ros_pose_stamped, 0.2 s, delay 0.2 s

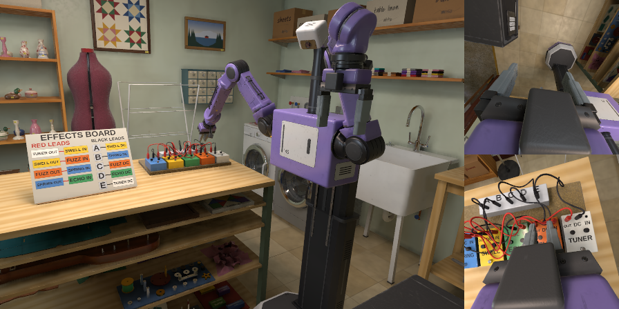R 163 -771 1019, -2 -63 -77, -100 4 0, 22. L 382 393 1304, 0 0 -100, 0 -100 0, 94. Base. Camera 947 855 1413, -50 -82 -26, -86 51 3
right_pose: {position: {x: 0.1625, y: -0.7711, z: 1.0190}, orientation: {x: 0.652, y: -0.679, z: 0.235, w: 0.241}}
right_gripper: {position: 0.0217}
left_pose: {position: {x: 0.3821, y: 0.3933, z: 1.3042}, orientation: {x: 1.000, y: 0.000, z: 0.000, w: 0.000}}
left_gripper: {position: 0.0940}
base: {forward: 0.0000, left: 0.0000, turn_left: 0.000}

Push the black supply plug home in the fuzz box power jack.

right_pose: {position: {x: 0.1594, y: -0.7718, z: 1.0181}, orientation: {x: 0.653, y: -0.677, z: 0.237, w: 0.244}}
left_pose: {position: {x: 0.3832, y: 0.3940, z: 1.3035}, orientation: {x: 1.000, y: 0.000, z: 0.000, w: 0.000}}
base: {forward: -0.0001, left: 0.0000, turn_left: 0.000}
